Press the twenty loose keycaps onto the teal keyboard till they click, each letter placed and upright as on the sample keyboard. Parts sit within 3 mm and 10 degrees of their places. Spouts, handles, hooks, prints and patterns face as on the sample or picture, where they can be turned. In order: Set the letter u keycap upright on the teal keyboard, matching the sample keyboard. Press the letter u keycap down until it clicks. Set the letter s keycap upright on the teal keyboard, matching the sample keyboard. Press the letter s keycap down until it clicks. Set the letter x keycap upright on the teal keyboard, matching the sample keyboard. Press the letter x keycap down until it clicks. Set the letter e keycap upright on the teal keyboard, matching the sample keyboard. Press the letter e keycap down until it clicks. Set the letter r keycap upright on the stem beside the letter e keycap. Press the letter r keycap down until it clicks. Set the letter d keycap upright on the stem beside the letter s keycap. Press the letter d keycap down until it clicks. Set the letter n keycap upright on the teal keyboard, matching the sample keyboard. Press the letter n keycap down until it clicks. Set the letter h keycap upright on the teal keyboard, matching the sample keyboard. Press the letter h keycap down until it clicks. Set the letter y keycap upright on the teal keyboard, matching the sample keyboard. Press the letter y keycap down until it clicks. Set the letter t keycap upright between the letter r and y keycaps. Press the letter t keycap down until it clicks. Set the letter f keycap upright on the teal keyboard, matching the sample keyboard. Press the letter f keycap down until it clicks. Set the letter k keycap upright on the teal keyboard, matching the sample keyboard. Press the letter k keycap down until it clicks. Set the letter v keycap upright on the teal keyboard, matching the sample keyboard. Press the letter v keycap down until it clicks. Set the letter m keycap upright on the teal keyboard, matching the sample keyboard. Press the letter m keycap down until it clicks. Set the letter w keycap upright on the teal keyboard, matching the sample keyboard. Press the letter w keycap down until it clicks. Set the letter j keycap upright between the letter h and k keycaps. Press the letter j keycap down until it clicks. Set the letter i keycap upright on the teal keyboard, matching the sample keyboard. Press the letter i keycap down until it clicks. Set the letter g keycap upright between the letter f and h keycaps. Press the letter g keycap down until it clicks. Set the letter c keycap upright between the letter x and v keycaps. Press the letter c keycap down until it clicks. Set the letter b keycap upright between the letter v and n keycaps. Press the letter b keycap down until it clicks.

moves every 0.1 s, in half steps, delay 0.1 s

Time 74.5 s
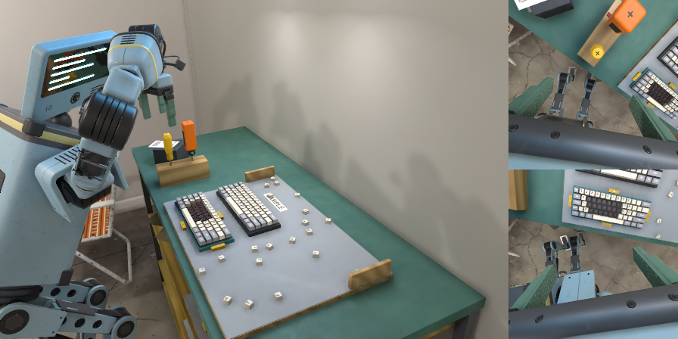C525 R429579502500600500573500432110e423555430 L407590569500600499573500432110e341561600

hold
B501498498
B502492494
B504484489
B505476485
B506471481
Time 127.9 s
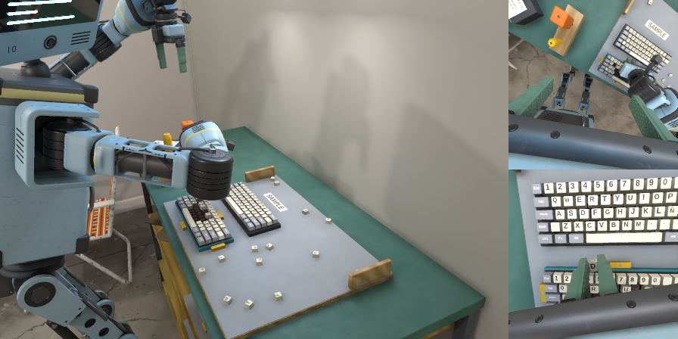C525 R458647512519597513551501414014e470589433 L434553546500600499565499424110e372532576

R431516483501524502500
R456514489501516502500
R477508497e501504513
hold
R500500500
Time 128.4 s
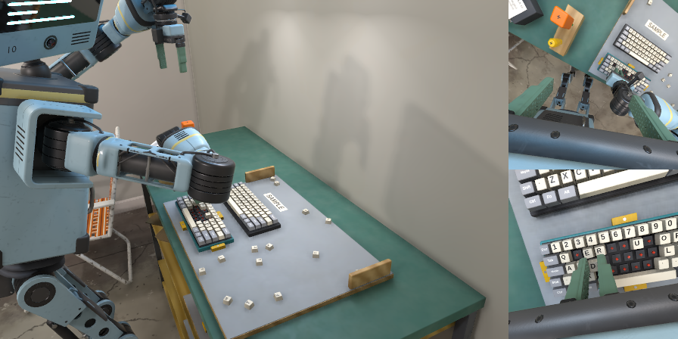C525 R446649510520597510540502408014e470592436 L434553546500600499565499424110e372532576

hold
hold
R501506502
R499514503
R498516501
R500512500
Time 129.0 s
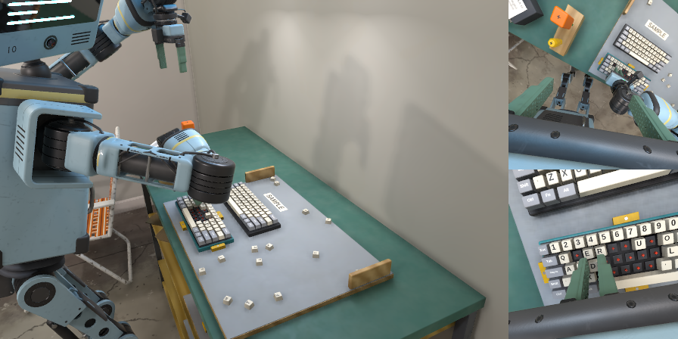C525 R446651510520597510540501408014e470593436 L434553546500600499565499424110e372532576

R500506500
hold
R500502500
hold
R500502500498500501514
hold
R501500502
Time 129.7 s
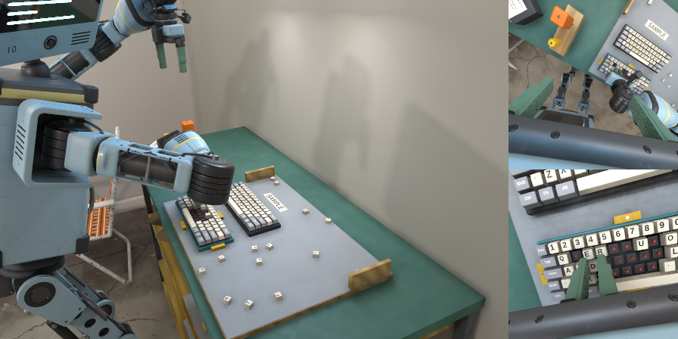C525 R446652510520598509540501408019e470593436 L434553546500600499565499424110e372532576

hold
hold
hold
hold
R499496507504500500500
R496492515507500501500
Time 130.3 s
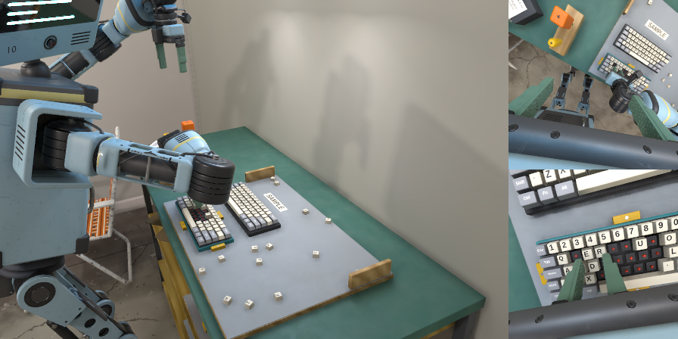C525 R446652510520598510540501408027e470593437 L434553546500600499565499424110e372532576

R491494524509498505500
R487498530511498506500
R491510519508498503500
R498522505
R501530497
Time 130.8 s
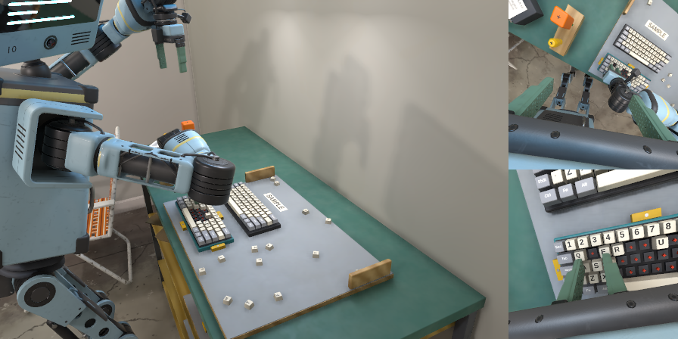C525 R444652515517597517541509409028e470595438 L434553546500600499565499424110e372532576

R500540496
R500540496
hold
hold
hold
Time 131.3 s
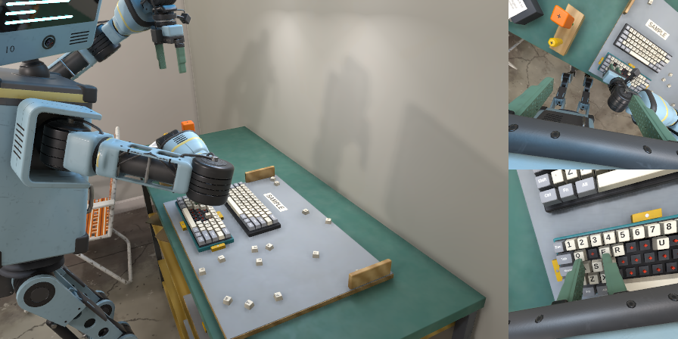C525 R444652515518597517541508409027e470595438 L434553546500600499565499424110e372532577

R501518497
R501500497e501492493
R509492487502502504500e502484479
R524488471501506502500
R542486448499510503500
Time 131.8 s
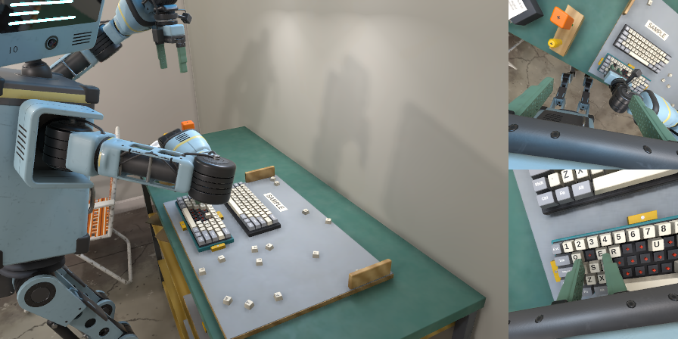C525 R446651514517597516540508409028e470594437 L435553547500600499565499424110e372532577

R562484428498514501500
R575492409496516502500
R584500399495518502500
R590500394495518502500
R589500394495518502500
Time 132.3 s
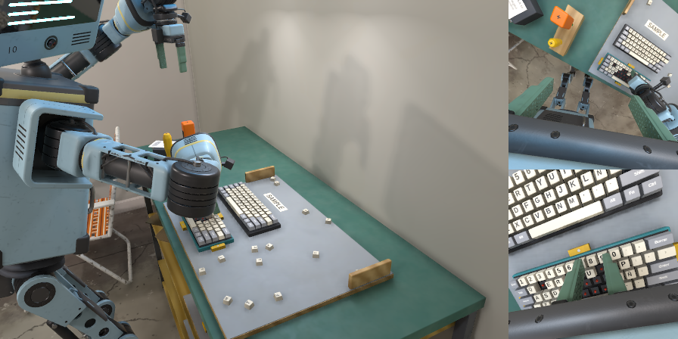C525 R465649491517598511526506404028e464586412 L434553546500600499565499424110e372532576

R589502394495518502500
R588504397495518502500
R578512406495518502500
R567522420495516502500
R550532440496510502500
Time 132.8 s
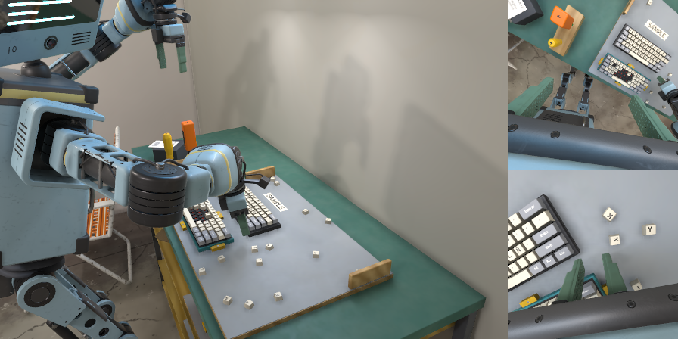C525 R487650463516599504510502401028e452577393 L434553546500600499565499424110e372532576

R532536464498506501500
R514530483
R505522496
hold
R498504501
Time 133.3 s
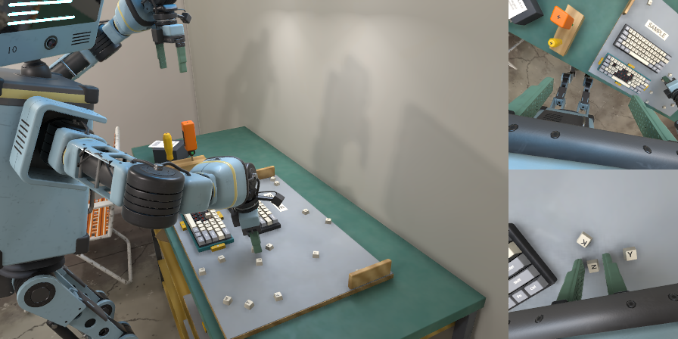C525 R493657456516599502506501400028e451577391 L434553546500600499565499424110e372532576

hold
hold
R500500500500500500482
hold
hold
hold
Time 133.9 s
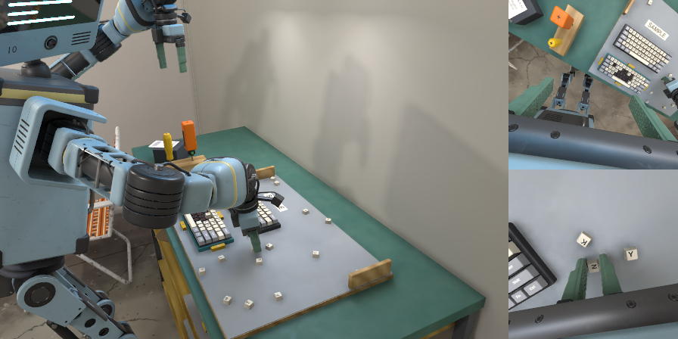C525 R493657456516599502506501400015e451577391 L434553546500600499565499424110e372532576

hold
R500492500500500500495
R498484501500498500500
R491472509500488500500
R478464519500474500500
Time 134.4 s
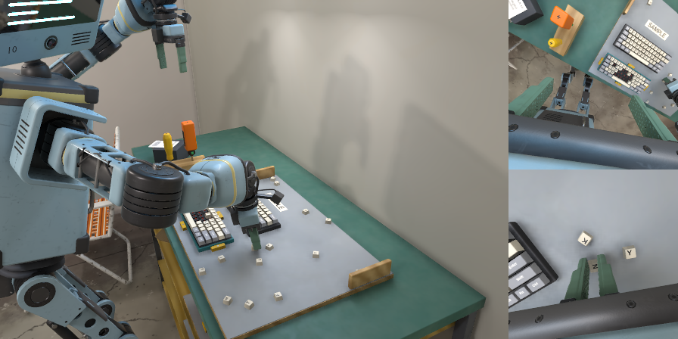C525 R493655456516599502508501400014e451577391 L434553546500600499565499424110e372532576

R461460535500452500500
R445464549500434500500
R430476560500418500500
R418486567498406501500
R415494569498402501500
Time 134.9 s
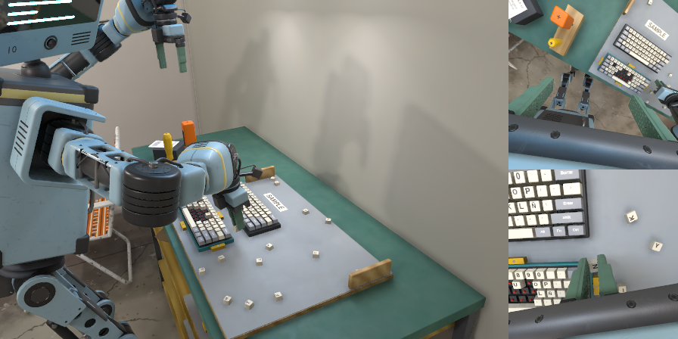C525 R476646471512599511569500427014e451577392 L434553546500600499565499424110e372532576

R415498569501400502500e528510533
R414502567501400502500
R415502565500402500500
R420510556500412500500
R434514547500424500500
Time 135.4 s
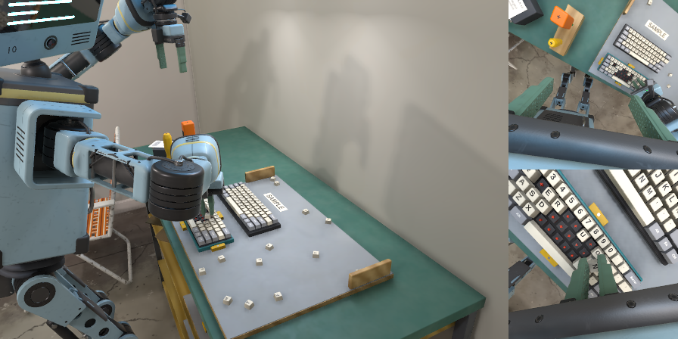C525 R454647489498599516600500509014e460582404 L434553546500600499565499424110e372532576

R452514535501444502500
R468514521501464502500
R484508509500482500500
hold
hold
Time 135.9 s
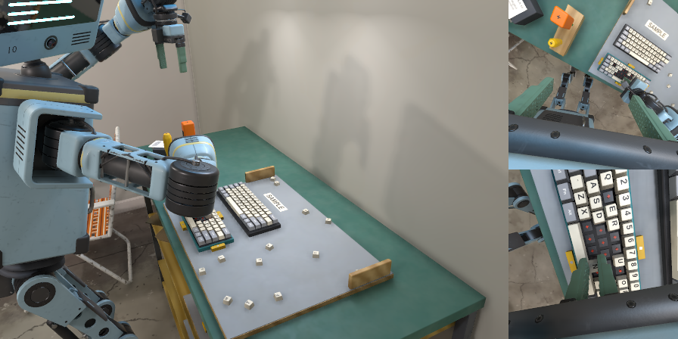C525 R446649494493599515592500540014e464585411 L434553546500600499565499424110e372532576

hold
R501506502500502500500
R501512502
R500514500500502500500
R502512499
R500508500
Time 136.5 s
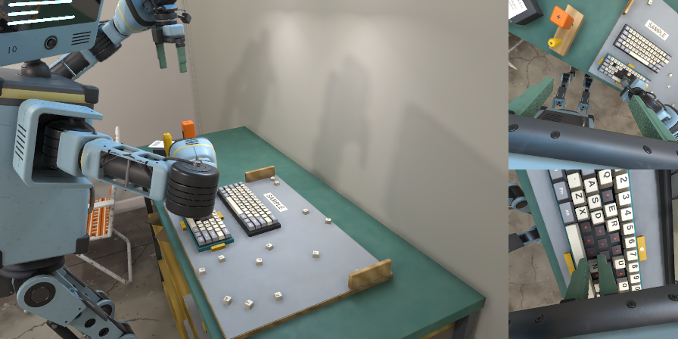C525 R446651494493599515592500538014e464586412 L434553546500600499565499424110e372532576

hold
hold
R497500499500500500514
hold
R497500499
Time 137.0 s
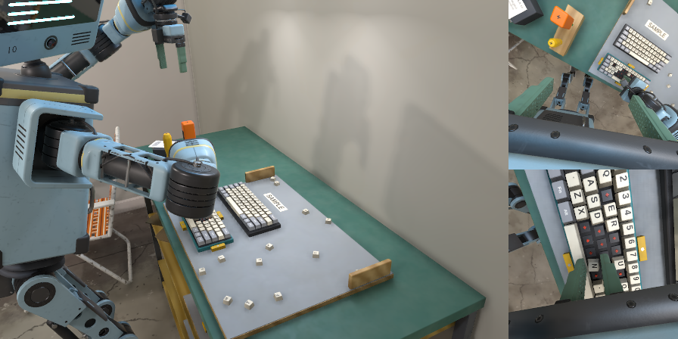C525 R446652494493599515592500538028e464586412 L434553546500600499565499424110e372532576

hold
hold
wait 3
R500500500500500500485
hold
hold
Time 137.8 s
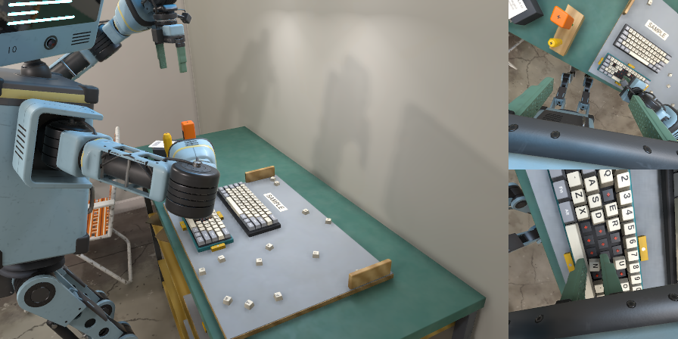C525 R446652494493599515592500538015e464586412 L434553546500600499565499424110e372532576

hold
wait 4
R500502500500500500514
hold
hold
hold
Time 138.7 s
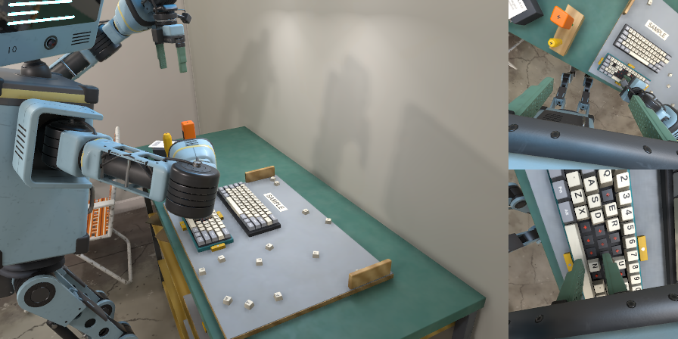C525 R446652494494599515592500538028e464586412 L434553546500600499565499424110e372532576

R503498501
R506494504501500497500
R517492508504502494500
R527494512504502489500
R527504512504502489500
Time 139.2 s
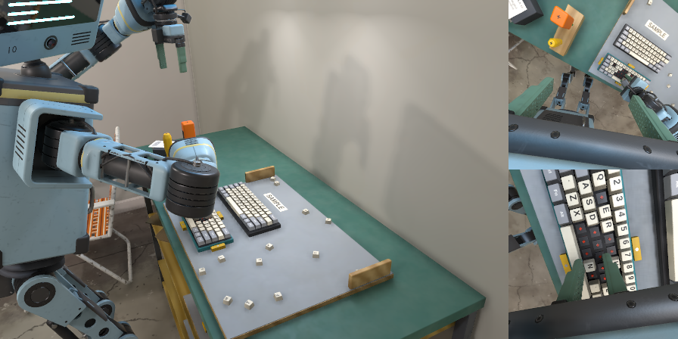C525 R448651495497599517593497537028e464586412 L434553546500600499565499424110e372532576

R513516505
R502526499
R501536497
R500540496
hold
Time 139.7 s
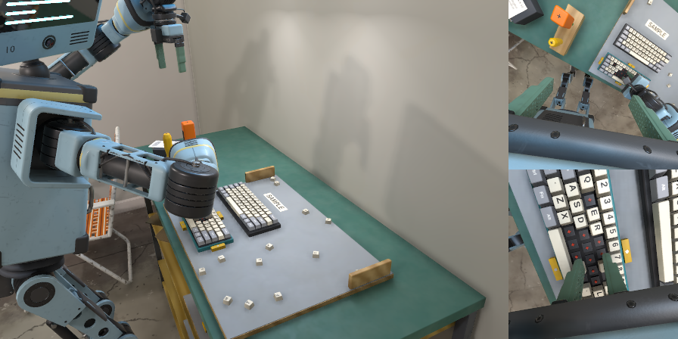C525 R451652496500598518593493537027e464586412 L434553546500600499565499424110e372532576

hold
hold
hold
R502516499
R503498501
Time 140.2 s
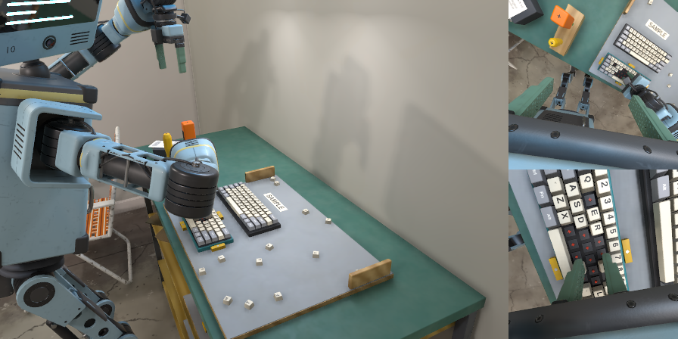C525 R451652496499599517593494537028e464587412 L434553546500600499565499424110e372533577

R516490502501508497500
R535486504503516497500
R560486506502528499500
R585488508501540502500
R605494510500550504500e507488510
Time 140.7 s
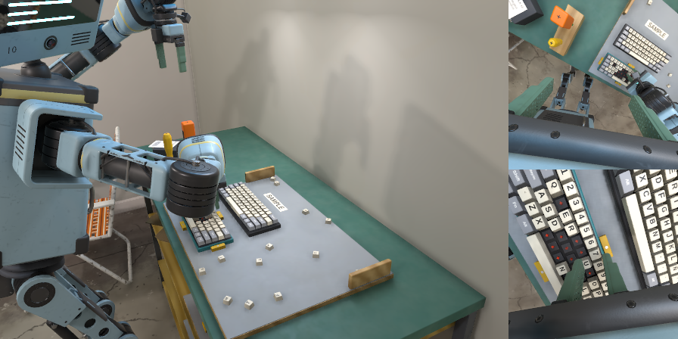C525 R461649497503598518597494521028e464586412 L434553546500600499565499424110e372532576

R619498510499556503500
R623500510501556502500
R622500509501558502500
R620502508501558502500
R622500509501558502500
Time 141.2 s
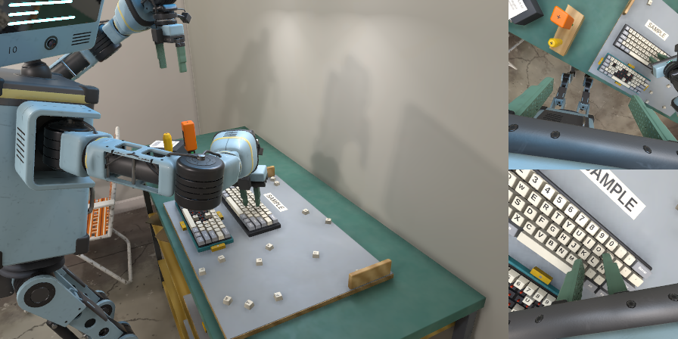C525 R497649499508599515593497464028e467585420 L434553546500600499565499424110e372532576

R625500510501558502500
R622502509503558501500e516502565
R608512506503552501500
R593522507503544501500
R568534505500532500500
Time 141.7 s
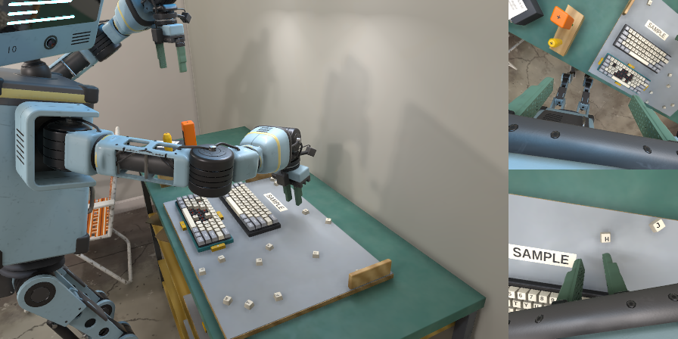C525 R525650500512599511567501426028e471586433 L434553546500600499565499424110e372532576

R544536504499520498500
R522530501499510498500
R507522501
R500512500
hold
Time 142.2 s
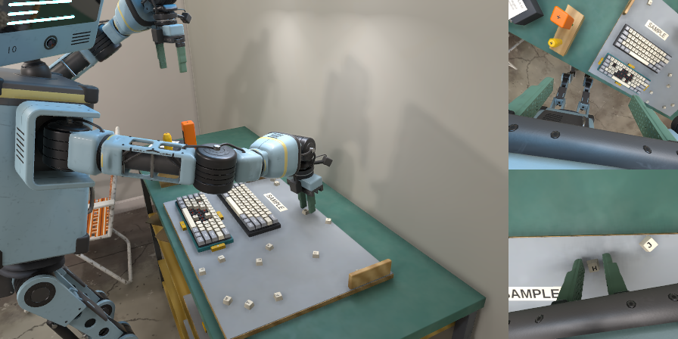C525 R534658501513599509557500418028e471590444 L434553546500600499565499424110e372532576

hold
hold
R500502500500500500482
hold
hold
hold
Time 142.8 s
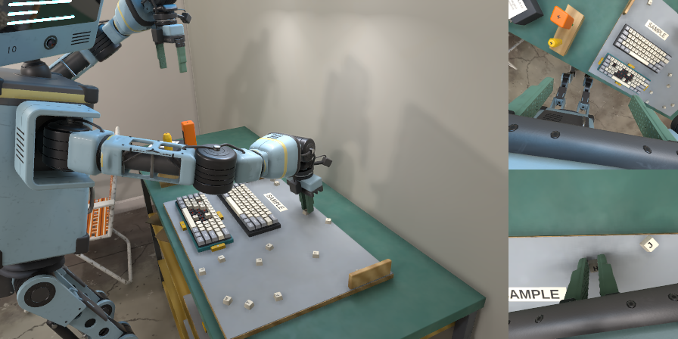C525 R534658501513599509557500418014e471591444 L434553546500600499565499424110e372532576

R491496500500494500500
R478488501500480500495
R459478501500460500500
R434468499500436500500
R413462497501416502500e494478437
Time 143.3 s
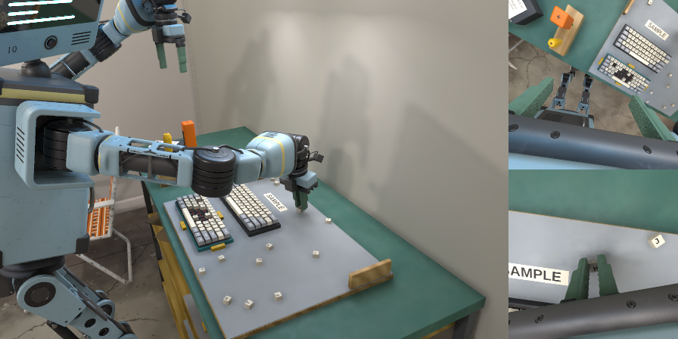C525 R525653501511599513578500438014e471589435 L434553546500600499565499424110e372532576

R398460498501402502500e492476438
R389468497498394501500e491482447
R384484495498390501500e489494457
R383490493499390503500e491494465
R386496490499390503500e493494475
